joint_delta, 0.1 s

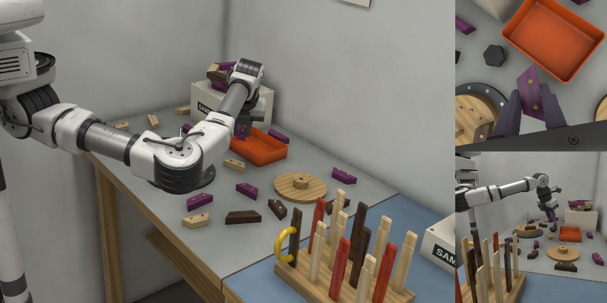R joints 65 82 -78 102 -87 79 -15, 784 -58 981, 25 36 -90, 78 -63 -3, 25. Torso joints 666. Base. Camera -29 -1026 1587, 55 69 -47, 80 -60 5

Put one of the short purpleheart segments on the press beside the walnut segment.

R509495505537532521436475
